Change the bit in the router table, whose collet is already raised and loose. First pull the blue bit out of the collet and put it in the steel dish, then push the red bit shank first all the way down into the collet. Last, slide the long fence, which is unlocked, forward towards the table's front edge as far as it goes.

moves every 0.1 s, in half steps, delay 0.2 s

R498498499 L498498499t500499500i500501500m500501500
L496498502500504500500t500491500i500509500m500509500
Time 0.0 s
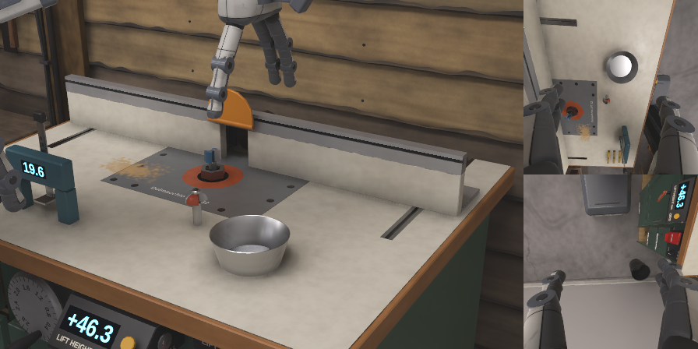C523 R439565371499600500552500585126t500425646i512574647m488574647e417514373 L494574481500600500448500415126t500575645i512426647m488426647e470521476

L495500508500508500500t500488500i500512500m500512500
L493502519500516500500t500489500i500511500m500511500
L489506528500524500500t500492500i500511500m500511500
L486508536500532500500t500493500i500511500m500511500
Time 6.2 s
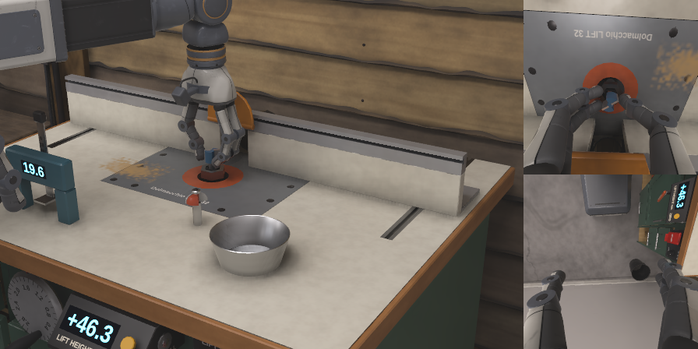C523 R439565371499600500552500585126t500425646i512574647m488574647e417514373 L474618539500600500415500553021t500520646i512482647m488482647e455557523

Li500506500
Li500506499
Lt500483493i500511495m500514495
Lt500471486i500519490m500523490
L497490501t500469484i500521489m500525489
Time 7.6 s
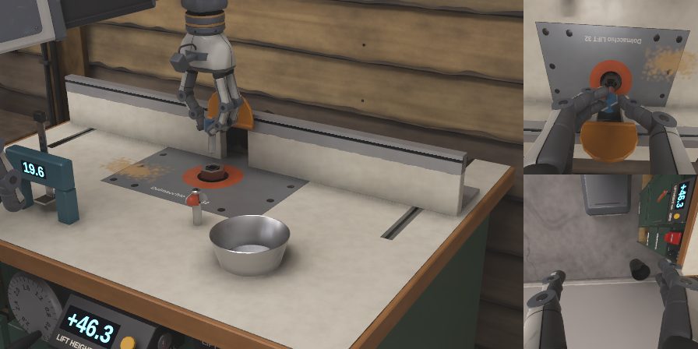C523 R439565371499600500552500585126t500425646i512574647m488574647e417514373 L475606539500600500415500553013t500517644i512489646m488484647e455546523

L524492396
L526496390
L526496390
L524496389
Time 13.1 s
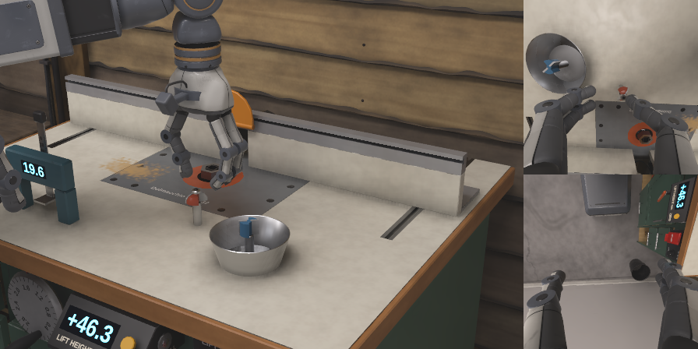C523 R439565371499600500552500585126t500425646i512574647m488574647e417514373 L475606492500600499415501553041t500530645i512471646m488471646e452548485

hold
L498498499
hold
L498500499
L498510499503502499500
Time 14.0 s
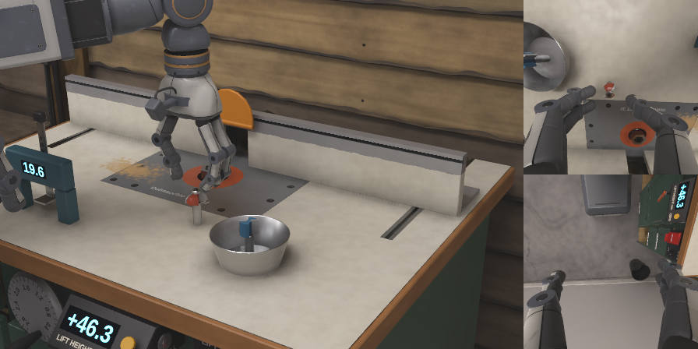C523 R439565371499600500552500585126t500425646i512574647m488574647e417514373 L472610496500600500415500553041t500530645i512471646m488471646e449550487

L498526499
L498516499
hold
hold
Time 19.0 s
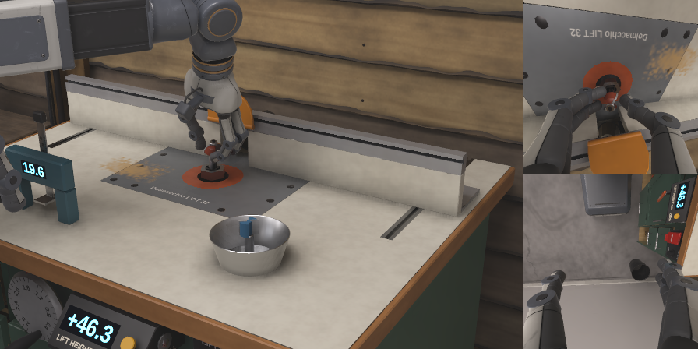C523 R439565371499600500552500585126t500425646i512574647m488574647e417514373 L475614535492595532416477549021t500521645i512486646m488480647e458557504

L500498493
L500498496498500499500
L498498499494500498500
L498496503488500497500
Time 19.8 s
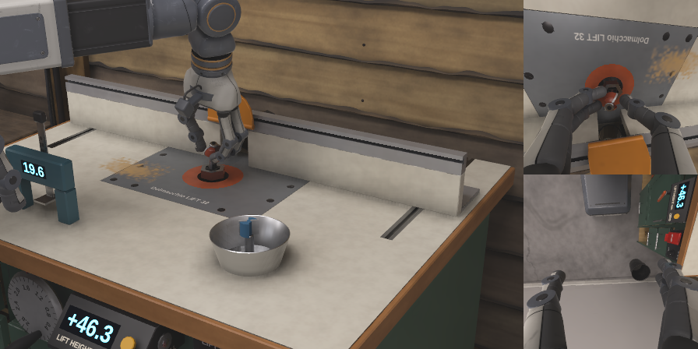C523 R439565371499600500552500585126t500425646i512574647m488574647e417514373 L475615535494597524416482551021t500521645i512486646m488480646e457556508

L495502516473500494500
L496504514476500496500
L496504509485500497500
hold
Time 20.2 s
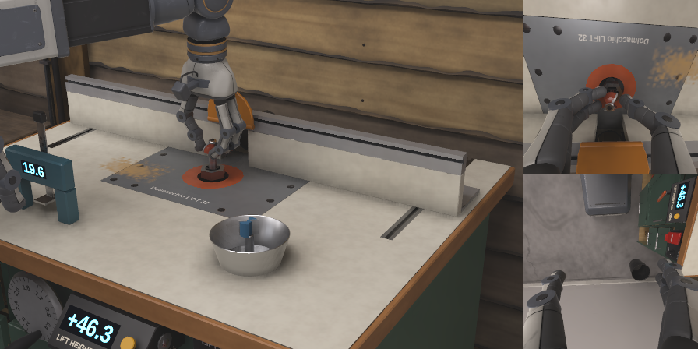C523 R439565371499600500552500585126t500425646i512574647m488574647e417514373 L474614537499600505415497553021t500521645i512486646m488480646e455554520

Li500504499
hold
Lt500484494i500507498m500515495
L499504502t500472486i500517493m500524490
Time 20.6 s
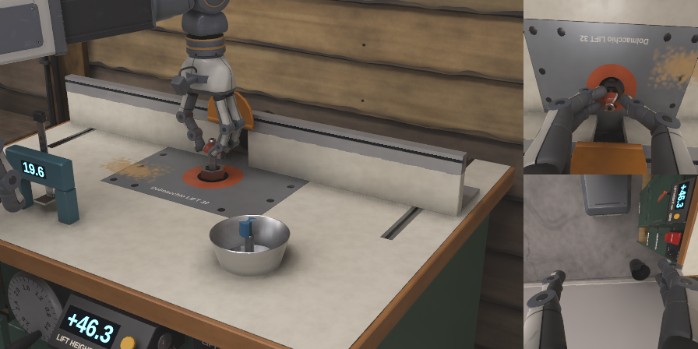C523 R439565371499600500552500585126t500425646i512574647m488574647e417514373 L474615538500600498415502553021t500521645i512486646m488480646e455554524

L499508502t500463477i500526487m500533484
L499512502t500463477m500534483
L497518501i500527487m500535483
L497524501m500535482
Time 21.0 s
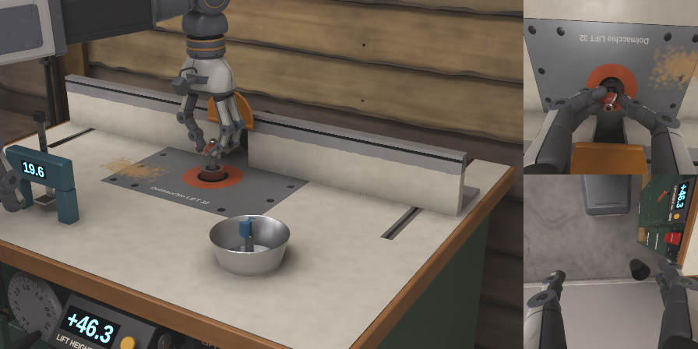C523 R439565371499600500552500585126t500425646i512574647m488574647e417514373 L474615538500600498415502553018t500519644i512487645m488480646e455555524

L497526501t500465479i500527486
L499528502
L499530502
L500528500
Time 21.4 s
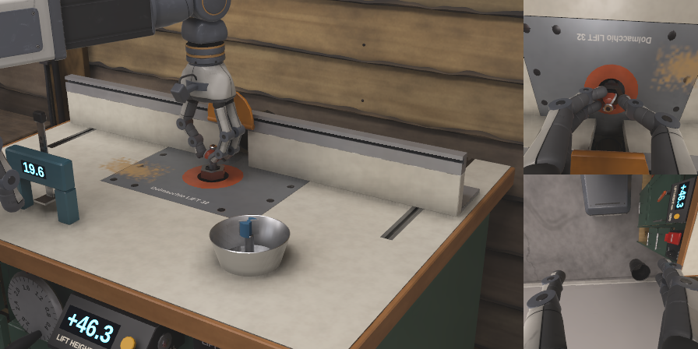C523 R439565371499600500552500585126t500425646i512574647m488574647e417514373 L474618538501600498415502553018t500519643i512487645m488480646e454557524

L500524500
L500522500t500464478i500527486m500533485
L500522500
L500518500
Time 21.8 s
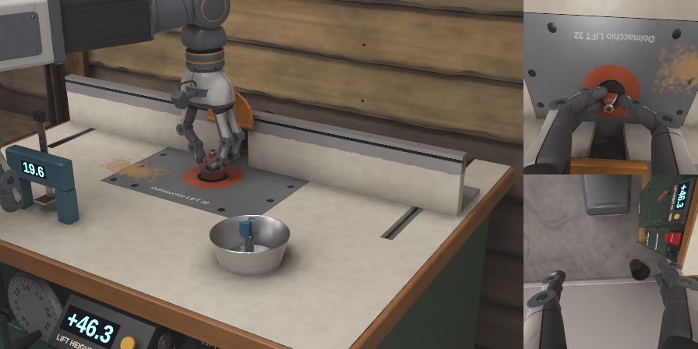C523 R439565371499600500552500585126t500425646i512574647m488574647e417514373 L474620538501600498415502553018t500519644i512488644m488480646e454559524

L500512500
L500506500
L500500500
L500500500
hold
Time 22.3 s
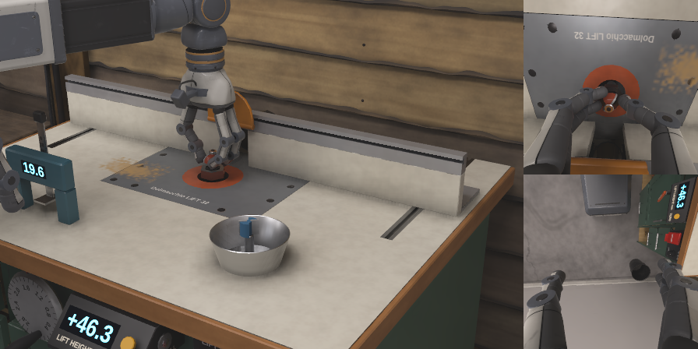C523 R439565371499600500552500585126t500425646i512574647m488574647e417514373 L474620539501600498415502553018t500519644i512488645m488480646e454559524

hold
Lt500480491i500514494m500518494
Lt500501500i500501500m500501500
Lt500501500i500499500m500499500
Lt500502500i500497500m500497500
Lt500502500i500496500m500497500
Lt500508501i500487501m500492500
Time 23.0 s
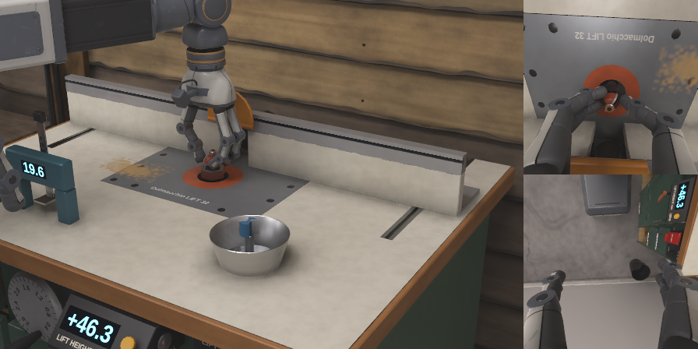C523 R439565371499600500552500585126t500425646i512574647m488574647e417514373 L474620538501600498415502553022t500522644i512487645m488479646e454558524

Lt500511501i500483501m500492500
Lt500508501i500485501m500494500
Lt500503501i500493501
Li500499500
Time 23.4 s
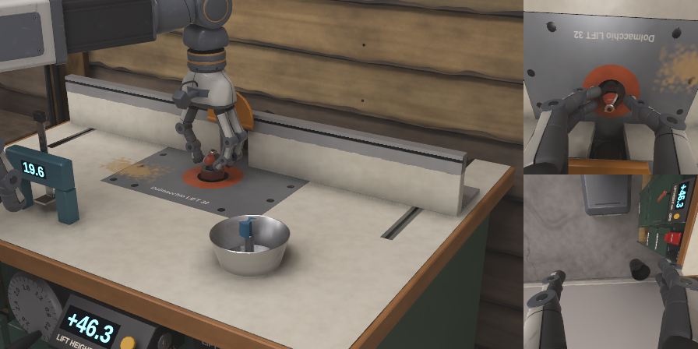C523 R439565371499600500552500585126t500425646i512574647m488574647e417514373 L474620539500600498415501553038t500528645i512476646m488472647e455559524

L498490499i500501500
L498476499i500501500
L498462499500498500500
L498452499500496500500
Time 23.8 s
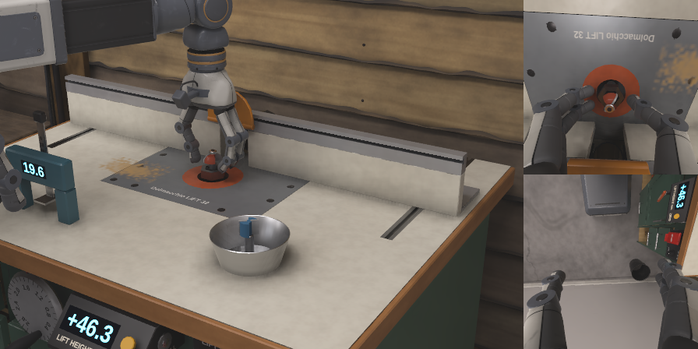C523 R439565371499600500552500585126t500425646i512574647m488574647e417514373 L474620539500600498415501553045t500532646i512469646m488469647e455558524

L497450498500490500500
L495454497500478500500
L498456496500466500500
L502458494500462500500
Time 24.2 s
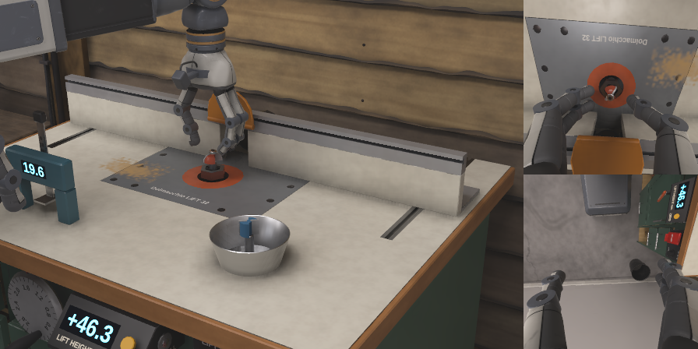C523 R439565371499600500552500585126t500425646i512574647m488574647e417514373 L474611539500600498413501550045t500532646i512469646m488469647e455552524

L508462491500460500500
L514468490500460500500
L524476489500460500500
L532482487500460500500
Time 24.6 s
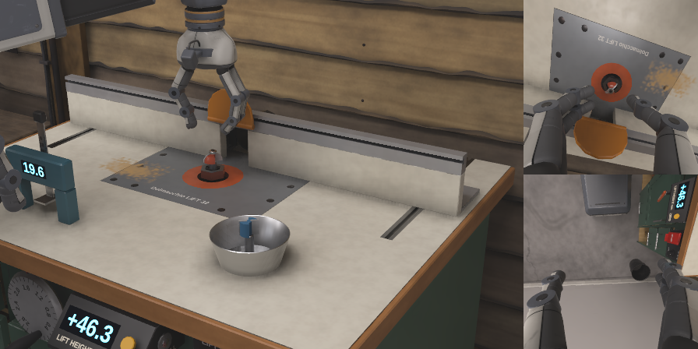C523 R439565371499600500552500585126t500425646i512574647m488574647e417514373 L475603537501600498404501527045t500532646i512469646m488469647e455545523

L540488486500460500500
L541488484502460501500
L541488484502460501500
L541488484500460500500
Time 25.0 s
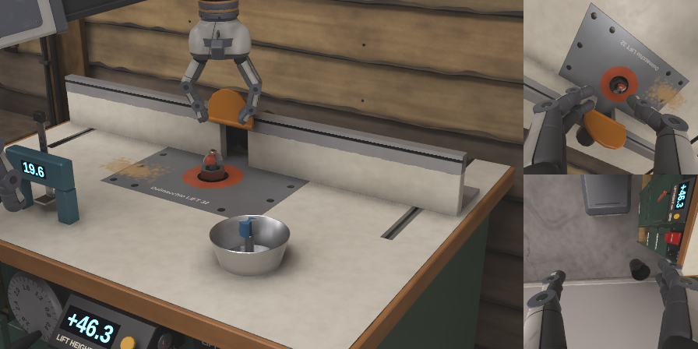C523 R439565371499600500552500585126t500425646i512574647m488574647e417514373 L481600535501600499400501498045t500532646i512469646m488469647e461542521

L540488486500460500500
L540490486500460500500
L540490490500458500500
L538490493501460498500
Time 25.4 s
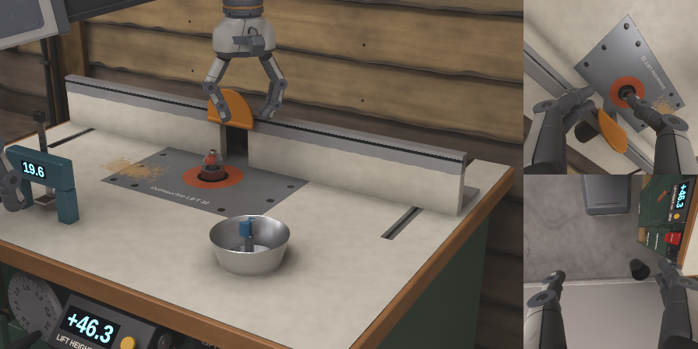C523 R439565371499600500552500585126t500425646i512574647m488574647e417514373 L490598532500600499404500470045t500532646i512469646m488469647e469540519

L535492501501460498500
L532496509500460500500
L529498518500460500500
L525500528500460500500
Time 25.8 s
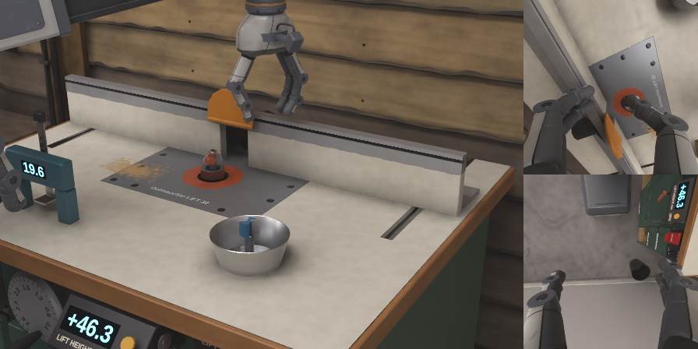C523 R439565371499600500552500585126t500425646i512574647m488574647e417514373 L498597531500600500417500444045t500532646i512469646m488469647e477539519

L522502533500460500500
L518506531500462500500
L514518523501470498500
L509538515501484498500
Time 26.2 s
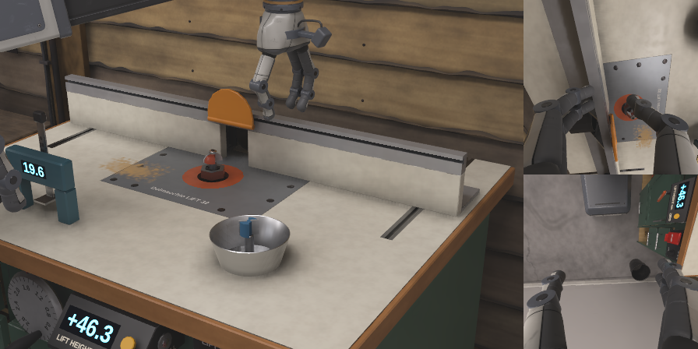C523 R439565371499600500552500585126t500425646i512574647m488574647e417514373 L504597536500600500436499423045t500532646i512469646m488469647e483539524

L501546506
L494544494
L486530481
L481512471
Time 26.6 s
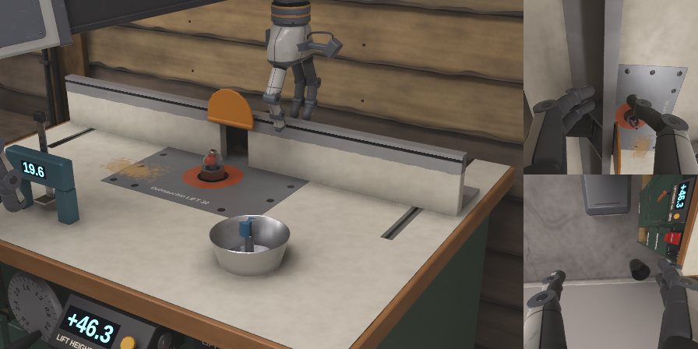C523 R439565371499600500552500585126t500425646i512574647m488574647e417514373 L506604540500600500447500415045t500532646i512469646m488469647e485545527

L478500464
L474496459
L468498451m500506500
L464498446499500502500i500508499m500508499
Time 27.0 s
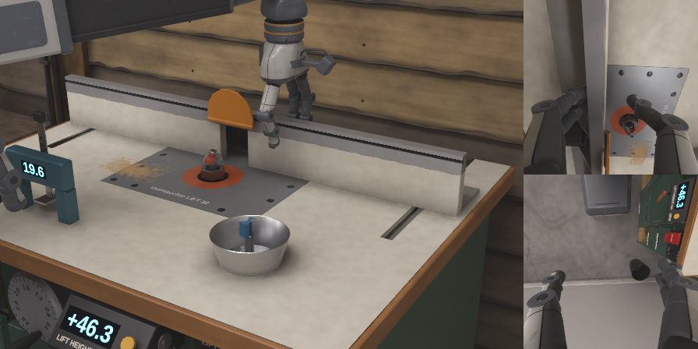C523 R439565371499600500552500585126t500425646i512574647m488574647e417514373 L504608536500600500447501415050t500532646i512464647m488464647e482549523

L465498447i500510499m500510499
L468498451i500511499m500511499
L472498458i500512499m500512499
L478498467i500512499
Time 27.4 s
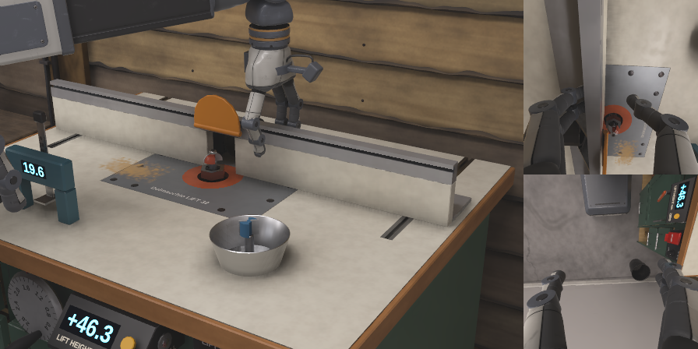C523 R439565371499600500552500585126t500425646i512574647m488574647e417514373 L498608527500600501447501415051t500532646i512464647m488464647e476549514

L481498474m500511498
L484496477i500510498
L486496481i500509498
Lm500511498
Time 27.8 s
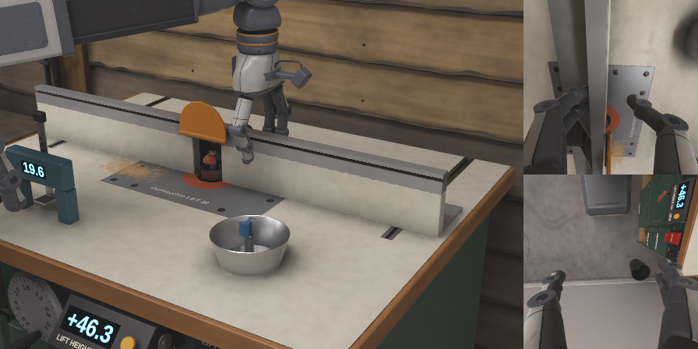C523 R439565371499600500552500585126t500425646i512574647m488574647e417514373 L494608521500600501447501415046t500532646i512469647m488469647e472549509

L490498486i500514498m500513498
Li500515497m500515497
Li500517497m500516497
L494496494t500510500i500507498m500506498
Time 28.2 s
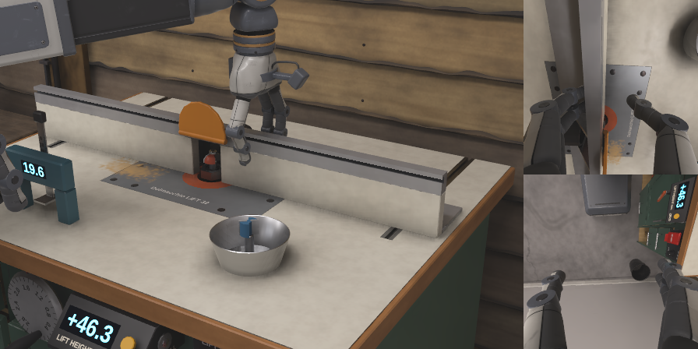C523 R439565371499600500552500585126t500425646i512574647m488574647e417514373 L494608520501600501447501415051t500532646i512464647m488464647e471549507

L501496503t500513500i500503498m500503498
L505490510i500502498m500502498
L510482518i500500499m500500499
L510462518i500496500m500496500
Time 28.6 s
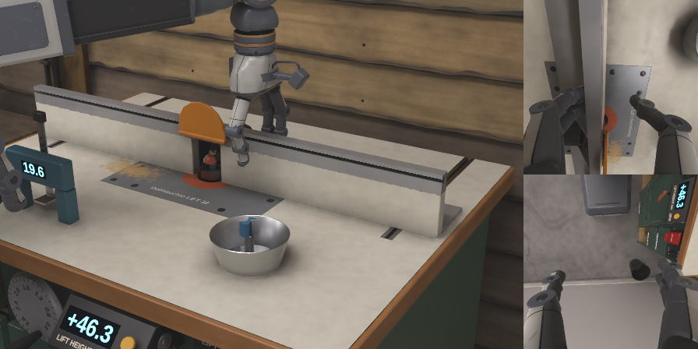C523 R439565371499600500552500585126t500425646i512574647m488574647e417514373 L494608520500600500447500415058t500539646i512464647m488464647e471549508

L506440513i500493501m500493501
L497418498i500493501m500493501
R497498498 L488406482
L480406468
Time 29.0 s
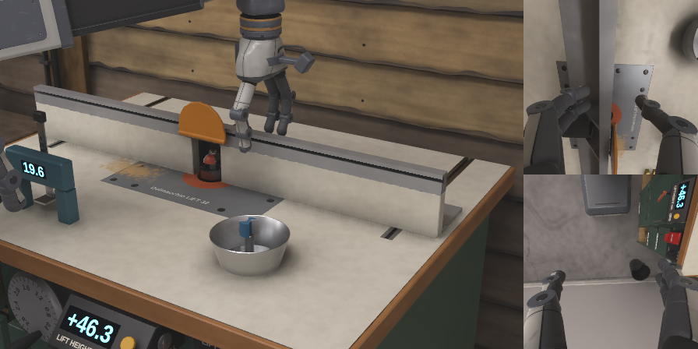C523 R439565371499600500552500585126t500425646i512574647m488574647e417514373 L496602523500600500447500415065t500544646i512462646m488462646e474544511

L474414462
L473432464i500499500m500499500
L480454473
L489474484
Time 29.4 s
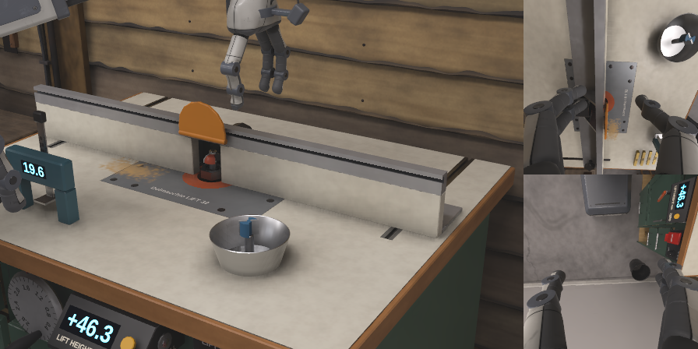C523 R439565371499600500552500585126t500425646i512574647m488574647e417514373 L493584518500600500447500415069t500544646i512458647m488458646e471529507

L495488492
hold
hold
hold
